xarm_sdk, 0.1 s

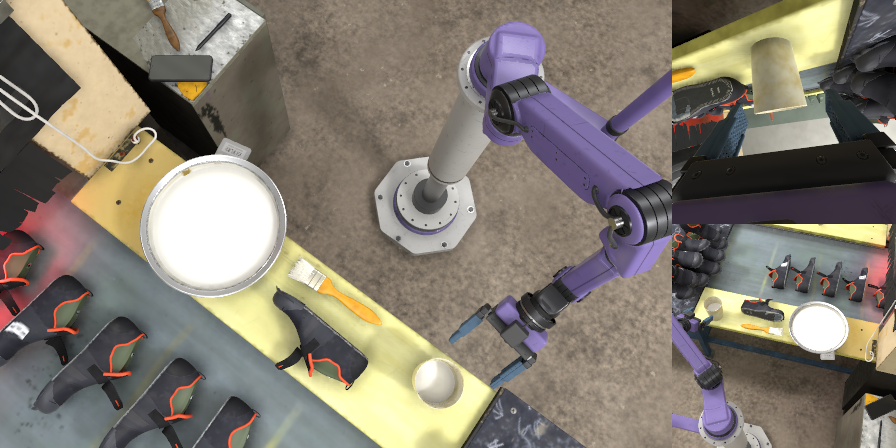R 463 268 112, 82 -17 -54, 20 98 0, 94. Camera 598 60 1108, -18 -14 -97, -60 80 -1
arm.set_servo_cartesian([462.8, 268.3, 111.9, 179.7, 57.2, 168.2])
arm.set_gripper_position(850)

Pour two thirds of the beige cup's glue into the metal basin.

arm.set_servo_cartesian([475.9, 255.8, 101.3, 179.7, 57.1, 168.1])
